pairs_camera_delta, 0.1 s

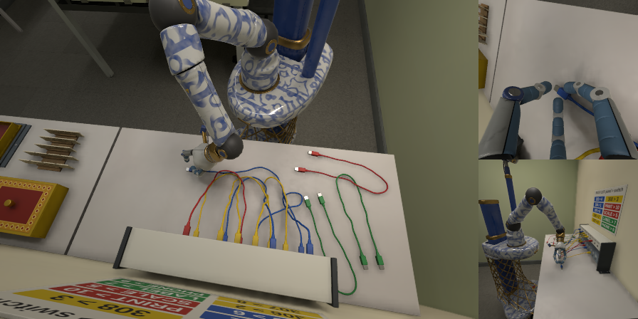R -169 10 798, -57 19 80, 78 44 45, 23, tips 0 -21 146, 16 9 145, -17 10 146. Base. Camera 1566, -5 -42 -90

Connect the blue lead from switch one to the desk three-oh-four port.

position x=-7 y=-1 z=+2 rotation rx=+0.7 ry=-4.0 rz=+1.9 grip=-7 thumb thumb_x=+0 thumb_y=+5 thumb_z=-1 index index_x=-4 index_y=-3 index_z=-1 middle middle_x=+5 middle_y=-3 middle_z=-2 | base forward=+0 left=+0 turn_left=+0.0
